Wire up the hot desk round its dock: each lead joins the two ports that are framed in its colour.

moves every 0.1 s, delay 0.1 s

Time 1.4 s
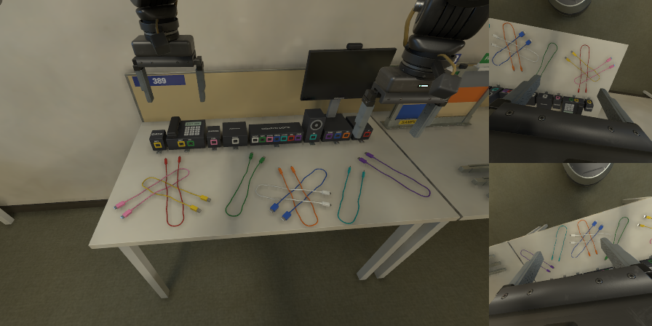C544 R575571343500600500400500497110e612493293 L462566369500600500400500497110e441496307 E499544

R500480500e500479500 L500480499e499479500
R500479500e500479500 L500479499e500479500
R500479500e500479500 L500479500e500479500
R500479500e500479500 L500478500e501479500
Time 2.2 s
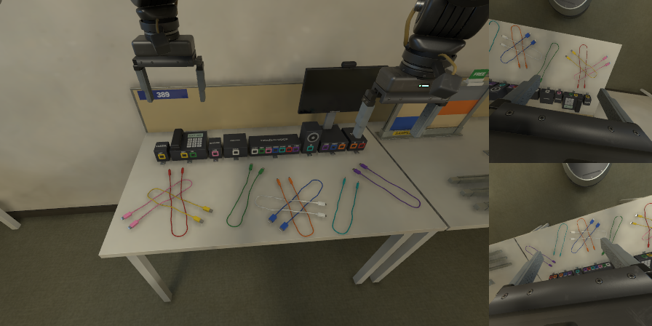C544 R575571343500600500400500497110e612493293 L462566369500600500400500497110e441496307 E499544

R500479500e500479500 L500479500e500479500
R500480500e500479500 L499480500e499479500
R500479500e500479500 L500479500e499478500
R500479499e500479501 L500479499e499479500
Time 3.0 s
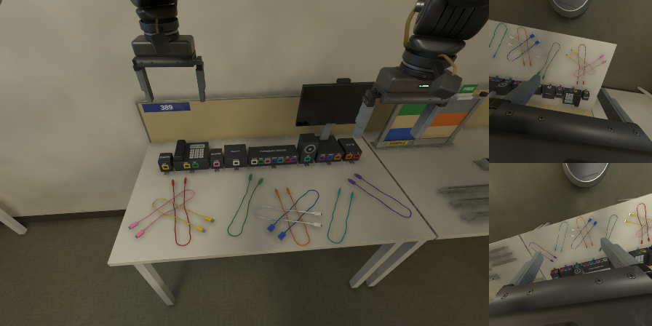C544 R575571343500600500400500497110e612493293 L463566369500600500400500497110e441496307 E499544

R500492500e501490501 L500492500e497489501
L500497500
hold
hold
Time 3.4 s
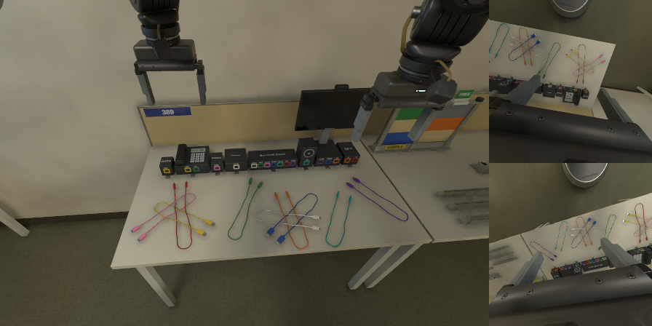C544 R575573343500600500400500497110e613495294 L463568369500600500400500497110e440498308 E499544

hold
hold
hold
R499502501500499500500
R498506503501497500500
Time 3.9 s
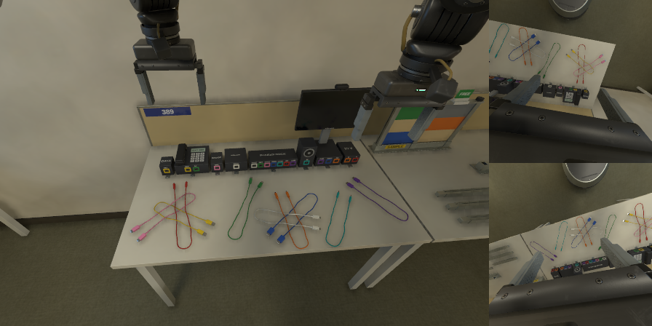C544 R575573343500600500400500497110e612495294 L463567369500600500400500497110e440498308 E499544

R497511505502495499500
R495516507502494499500
R493520508503492500500
R491524510504490500500e503517514
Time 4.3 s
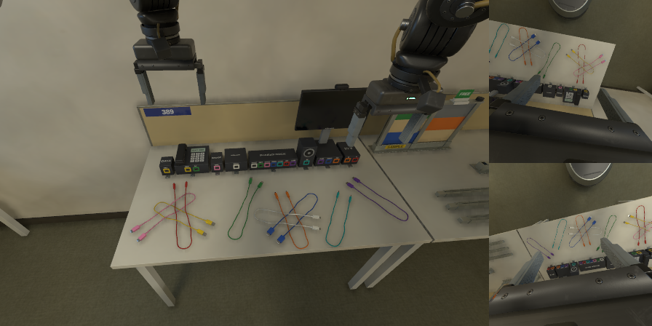C544 R573580346501600503401501488110e612498297 L463567369500600500400500497110e440498308 E499544

R489528510504488500500e502520516
R487533511505487500500e501523517
R483536511506486501500e501525517
R479538510507485502500e502528518
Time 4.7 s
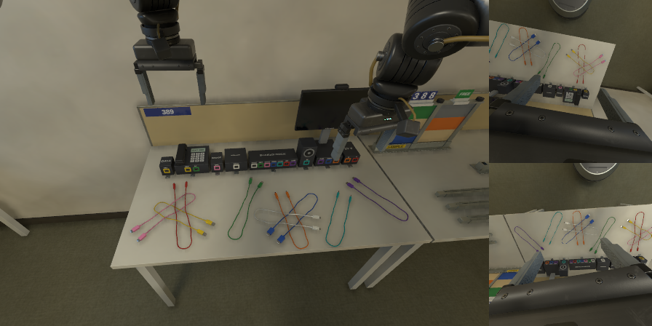C544 R567593351499600510405502470110e612507304 L463567369500600500400500497110e440498308 E499544

R476540509508484503500e502531518
R473542507509484504500e502535518
R470543505509484505500e502539517
R466543502510485506500e503543516
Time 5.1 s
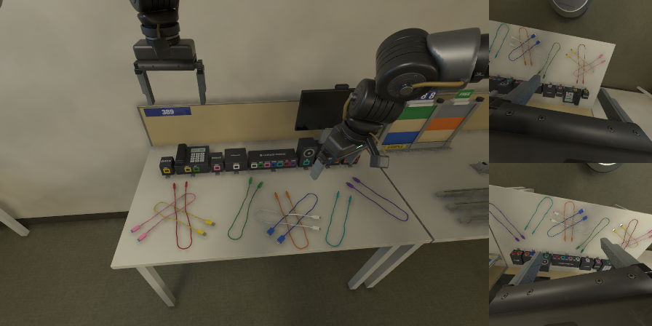C544 R556611354491597520414503449110e613522312 L463567369500600500400500497110e440498308 E499544

R464541499511486507500e503545514
R462540495512486508500e503548512
R461537492513488509500e504552509
R461533489514491509500e503555506
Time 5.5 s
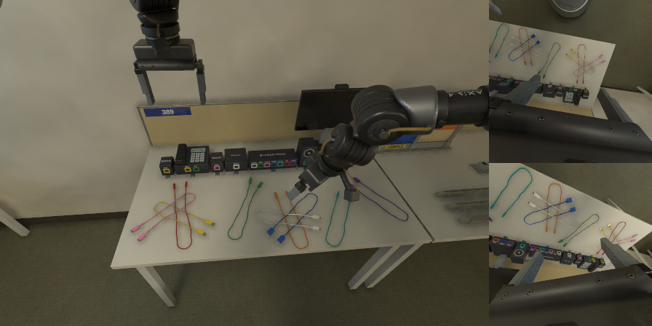C544 R541628352476591533425504434110e613542317 L463567369500600500400500497110e440498308 E499544

R462529486514493510500e503557502
R466525484514496510500e504558498
R471521482513499510500e504558493
R477516480513502509500e504559488
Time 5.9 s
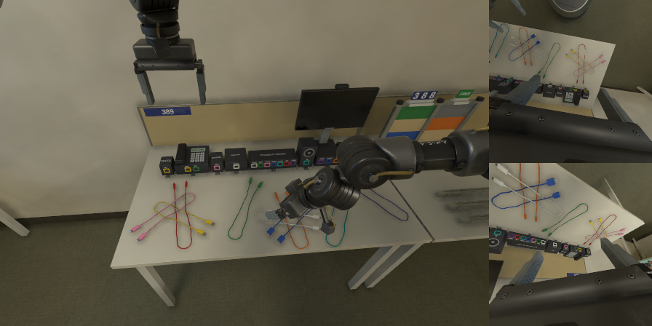C544 R526639346462579547429507430110e614565317 L463567369500600500400500497110e440498307 E499544

R484513479512505507500e505559485
R490511478511509506500e504559481
R491507480507510507500e502557477
R488504485503511509500e500556474
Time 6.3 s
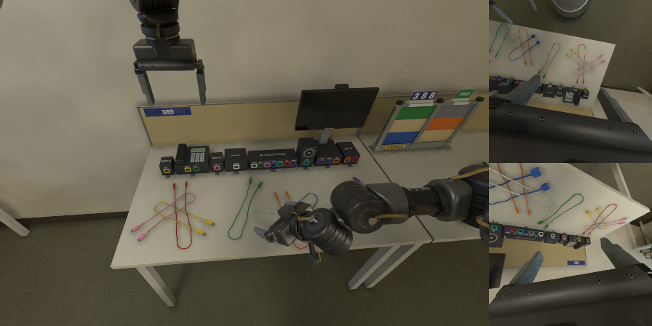C544 R521643337460568562421509439110e615589310 L463567369500600500400500497110e440498308 E499544

R487503490500511509500e497554472
R491504491498512509500e496551468
R498506492497514508500e497548464
R504507494496515506500e497544463
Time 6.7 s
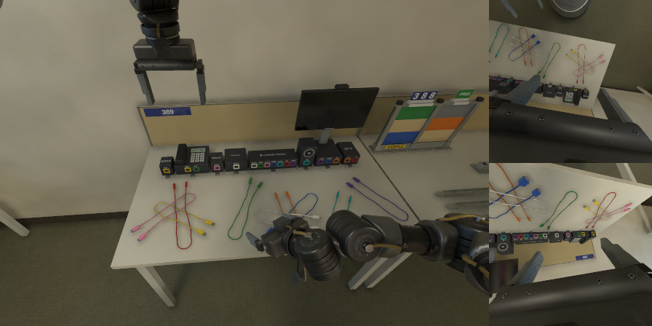C544 R518646333464565567411498455110e614610297 L463567369500600500400500497110e440498308 E499544

R509509495494515506500e495540461
R513511495493516505500e495537459
R518515495492516504500e495533459
R523519493491516503500e496529458
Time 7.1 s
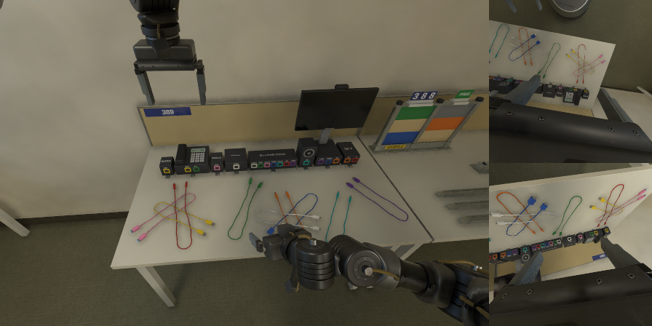C544 R523652331475570567404488477110e612626279 L463567369500600500400500497110e440498308 E499544

R527519491491516502500e497523460
R530522488491516500500e497520460
R532523486491515499500e497516461
R533524483490514499500e498513460
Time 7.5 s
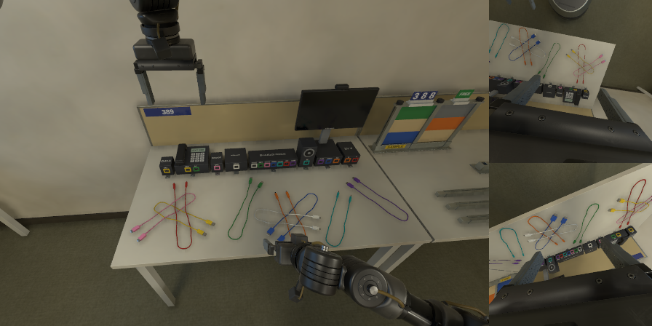C544 R535661327489578562401485500110e610636262 L463567369500600500400500497110e440498308 E499544

R533524480489514499500e499511460
R533523479490513498500e499508464
R532522478490511497500e499505467
R530521477490511497500e500504469
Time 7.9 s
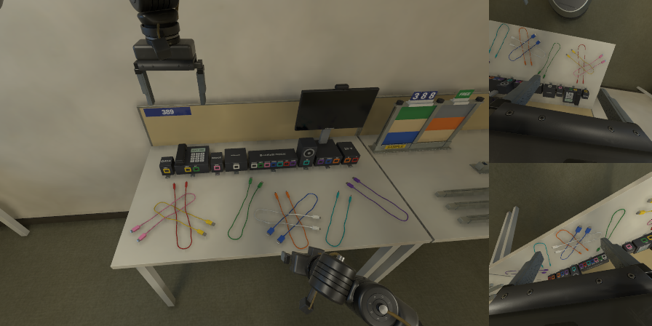C544 R549671318501587550403489520110e609640245 L463567369500600500400500497110e440498308 E499544

R527518477491510498500e500502472
R525516478492509498500e500501474
R522514480493507498500e500500477
R519512482494506498500e500500481
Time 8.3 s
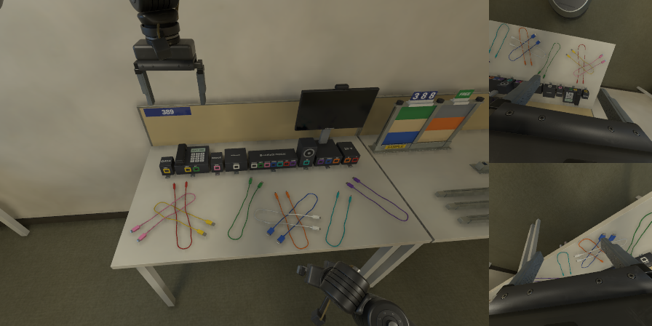C544 R560678309509592538406495534110e609640233 L463567369500600500400500497110e440498308 E499544

R516509484495505498500e501499485
R513506488496504498500e501499489
R509504491497503499500
R505503495
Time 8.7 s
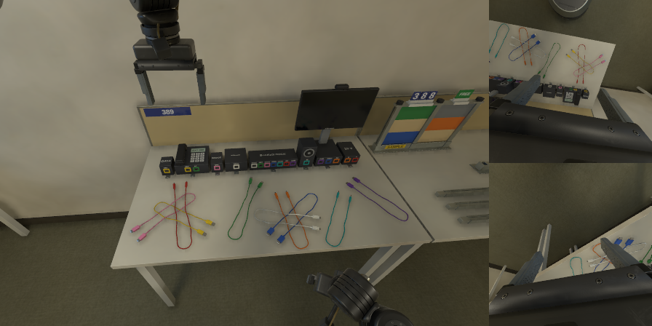C544 R566681303513594532408499539110e609640228 L463567369500600500400500497110e440498308 E499544

hold
R501500500500500499500
hold
hold
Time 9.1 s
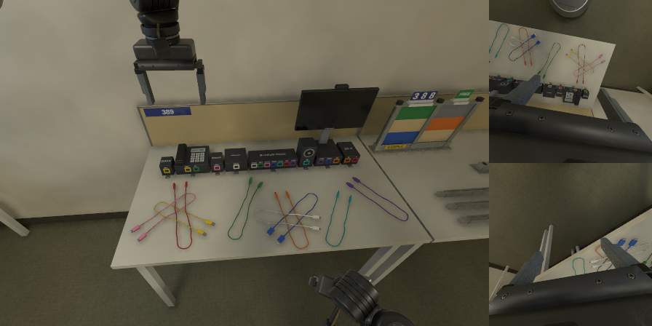C544 R566681303514594532408500540110e610640228 L463567369500600500400500497110e440498308 E499544

hold
L500501500500501500500
L502505501500503499500
L504511502500506498500
L507517503500510497500
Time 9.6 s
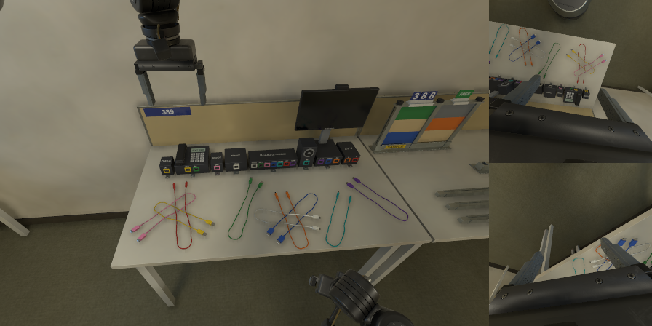C544 R566681303514594532408500540110e610640228 L463569369501600500400501500110e439499309 E499544

L510523504500514496500
L514528504501518494500
L518531504503520492500e482521514
L523533504504522490500e478526514
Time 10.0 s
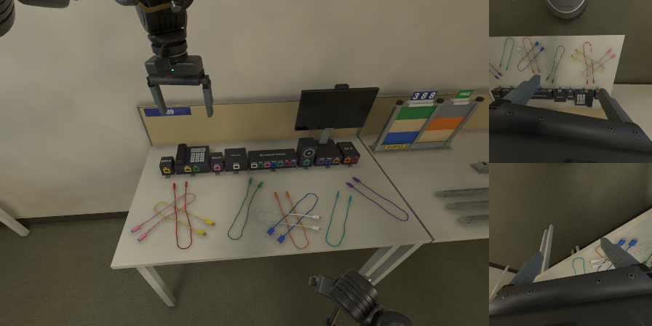C544 R566681303514594532408500540110e609640228 L468579371508600500403508522110e434506313 E499544

L528534504506524488500e477529514
L534534503509526486500e474532514
L539530503512526483500e471536513
L542524502514525480500e469540511
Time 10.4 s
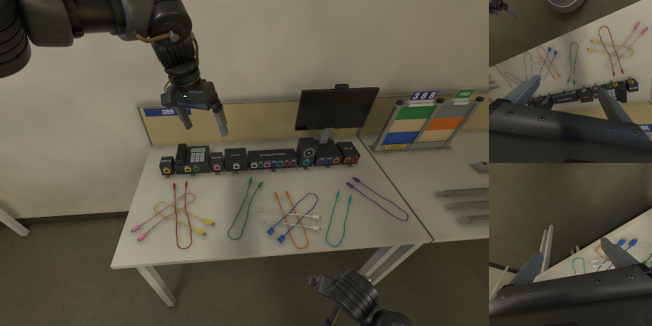C544 R566681303514594532408500540110e610640228 L481593372525597504419519555110e424519318 E499544

L543517502516522478500e466544508
L542510501517517477500e466548506
L537505500516511476500e468553504
L531502499512505476500e467553500
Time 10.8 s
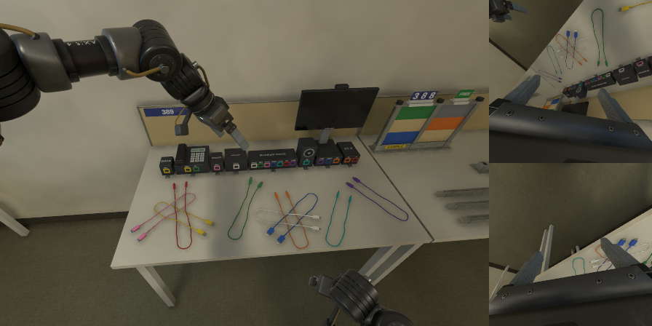C544 R566681303514594532408500540110e609640228 L498600373555582513446524580110e412538321 E499544

L524501498509499475500e470557496
L517498499507495475500e471559493
L507495502506492476500e472559488
L497492506506489476500e471558482
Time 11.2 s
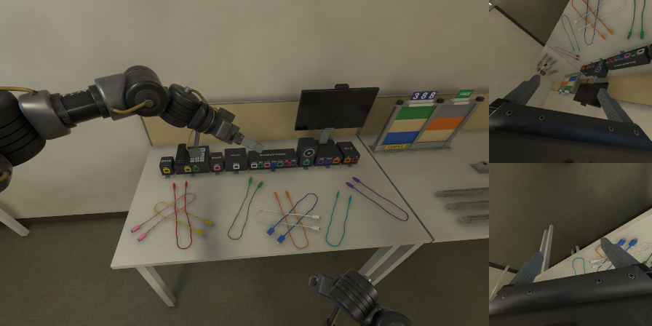C544 R566681303514594532408500540110e609640227 L507600373579556524453530583110e400561318 E499544

L488491509506486478500e473556478
L481495510506484481500e477558474
L479503509506483485500e484557473
L481514507505482489500e492557472
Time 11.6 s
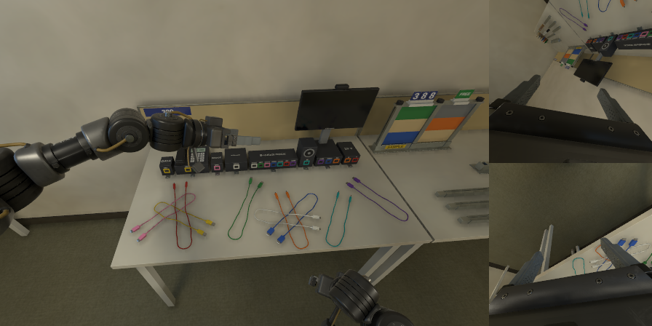C544 R566681303514594532408500540110e610640227 L502597376584529545447537576110e391584308 E499544

L483524505503482493500e499556472
L482532503501481496500e504555470
R500500500 L477537500499481498500e505553466
L471541497497480500500e505551462
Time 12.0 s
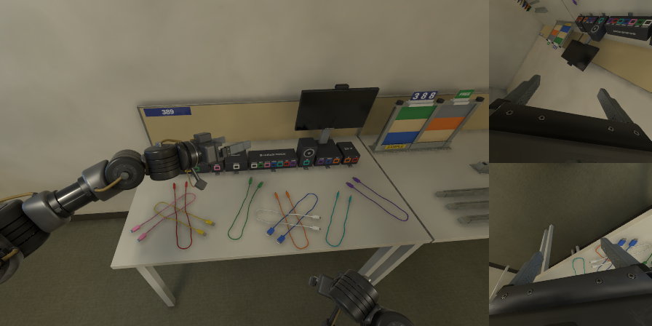C544 R566681303514594532408500540110e609640227 L494608378571521567432540561110e391607296 E499544

L464544493494479501500e505547459
L460547489492479503500e505543456
L457549485491480505500e505538454
L455552480489481506500e506534452
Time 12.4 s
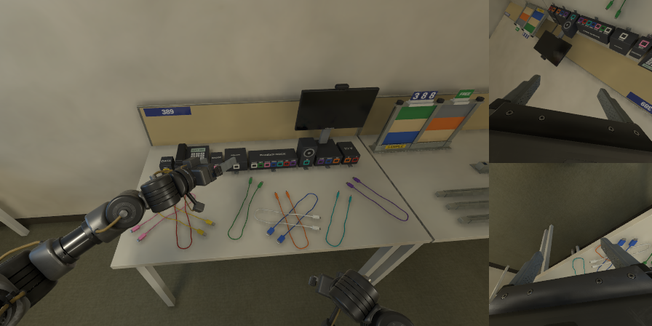C544 R566681303514594532408500540110e610640228 L478626375549529582416542535110e393624278 E499544

L453553474487481507500e506530451
L452553468485482507500e505526450
L453552463485484507500e505522451
L454549459484485508500e505518452
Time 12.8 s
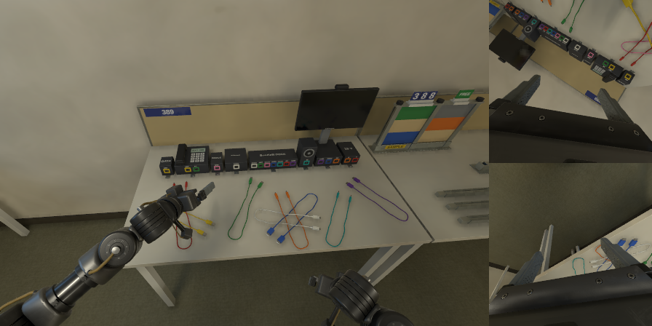C544 R566682303514594532408500540110e609640228 L458648363523549584407537504110e395635257 E499544

L456547455483486508500e505514454
L459543453483488507500e504510456
L462540451483489506500e504508458
L464534451484490506500e504505461
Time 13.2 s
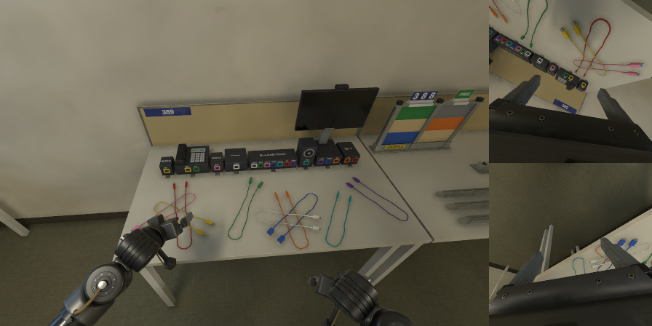C544 R566681303514594532408500540110e609640228 L440667344502569572406525479110e396640238 E499544

L468530452485491506500e503503465
L471526454486493505500
L475522458487494504500
L479517462488494504500
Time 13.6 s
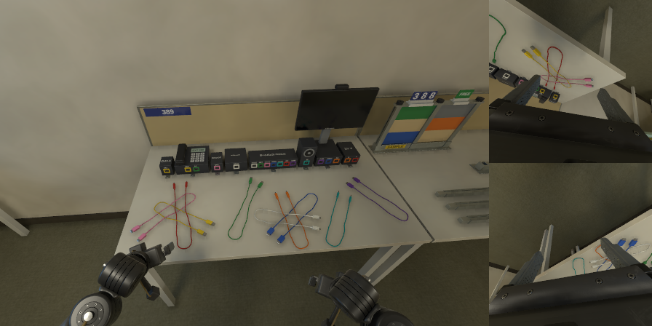C544 R566681303514594532408500540110e609640228 L427679324489583555408512464110e398640223 E499544

L482514466489495503500
L485511471491496502500
L490509476493497502500
L492505483495498502500
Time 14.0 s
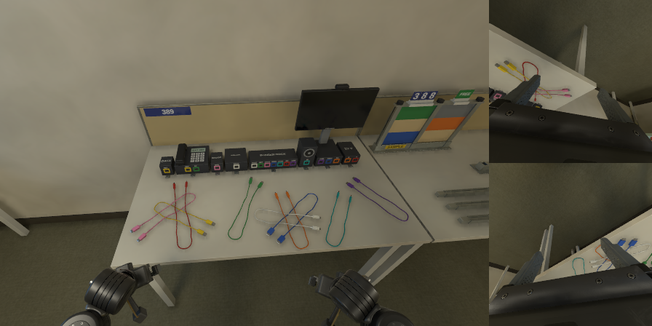C544 R566681303514594532408500540110e610640228 L420685310483589542410503456110e397639216 E499544

L494504490497499501500
L497502495
L499500498499500500500
hold
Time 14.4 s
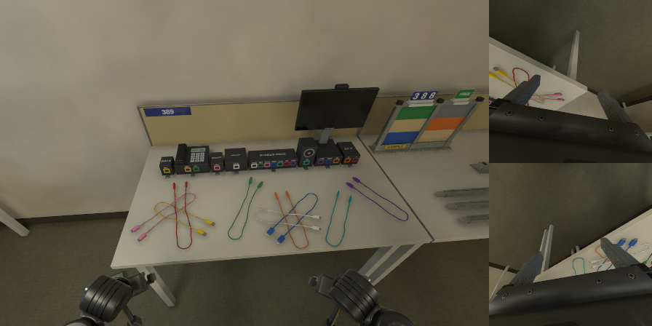C544 R566681303514594532408500540110e610640228 L418686306481590538410500455110e399639213 E499544

hold
L500500501
B501500495
B505500483
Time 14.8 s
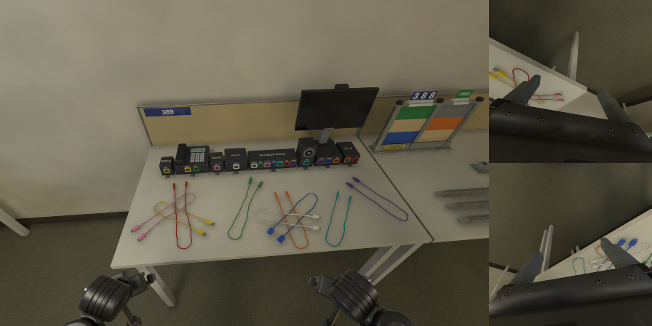C544 R566681303514594532408500540110e609640227 L418686306481591538411500455110e399640214 E499544

B510500465
R501501500 L501500502 B514499449
R502501501 B517499438
B519499434
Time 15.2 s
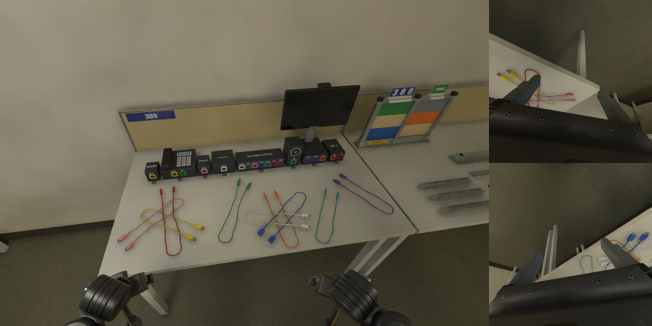C544 R566681303514594532408500540110e610640226 L419686306481591538410500455110e399640218 E499544

L501500500 B520499433
B518499436
B515499445
B512499458
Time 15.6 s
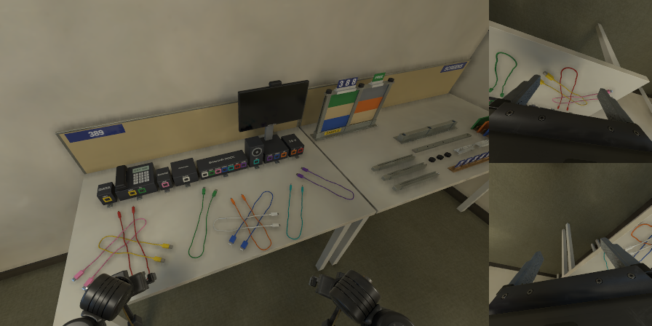C544 R566681302514594531408500540110e610640226 L419686306481591538411500455110e399640216 E499544

B508500474
L499500498 B504500491
R498499500 B508500499
B518500501
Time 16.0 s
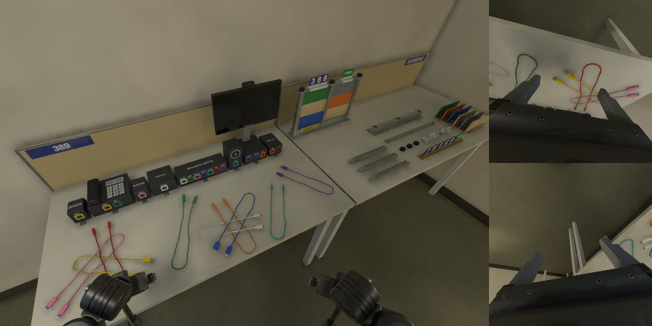C544 R566681303514594532408500540110e609640228 L418686306481591538411500455110e399640214 E499544

B530500501
B541500501
B550500500
B557500500
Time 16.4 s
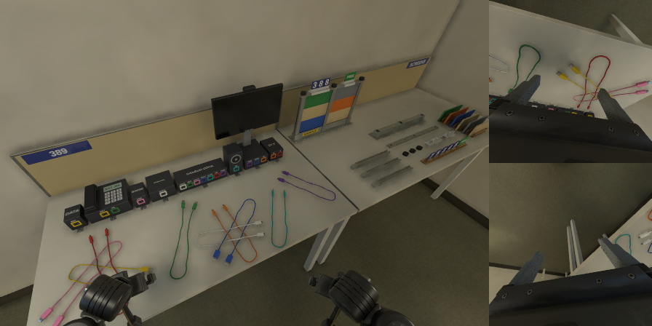C544 R566681303514594532408500540110e609640231 L418686306481591538410500455110e399640217 E499544

B563500500
B566500500
B567500499
B565500499
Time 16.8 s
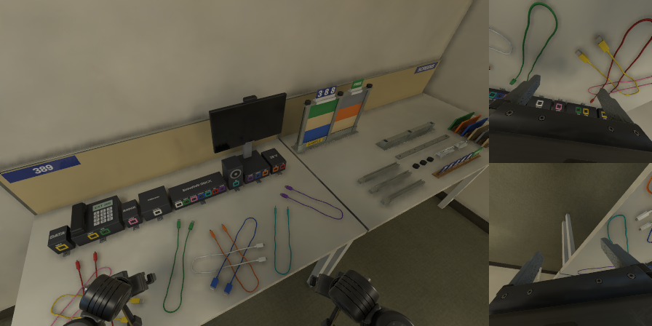C544 R566681303514594532408500540110e609640232 L419686306481591538411500455110e399640218 E499544

B562500500
B557500500
B550500500
B540500500
